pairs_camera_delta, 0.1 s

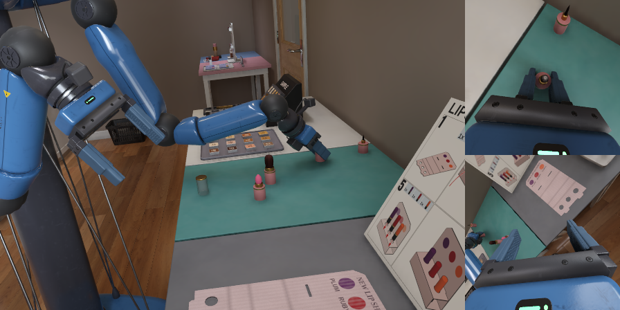R -155 1 597, 69 70 18, -48 63 -61, 94. L 266 -8 1108, 69 54 49, 40 29 -87, 29. Base. Camera 447, -11 -93 -36

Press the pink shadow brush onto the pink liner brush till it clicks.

R: position x=+0 y=+0 z=+0 | L: position x=+0 y=+0 z=+0 rotation rx=+0.0 ry=+0.1 rz=+0.0 grip=-29 | base forward=+0 left=+0 turn_left=+0.0
